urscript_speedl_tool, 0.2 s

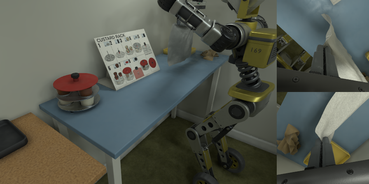R 393 153 1373, 0 100 0, -97 0 -23, 2. L 243 144 1181, 0 100 0, 2 0 100, 2. Base. Camera 463, 0 46 89, 100 0 0

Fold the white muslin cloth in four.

speedl(in_tool([0.007, -0.004, -0.102, 0.00, 0.00, 0.03]), a=5) # right
rq_move(255) # right
speedl(in_tool([-0.006, -0.002, -0.091, 0.00, 0.00, -0.03]), a=5) # left
rq_move(255) # left
set_base([0.000, 0.000, 0.00])
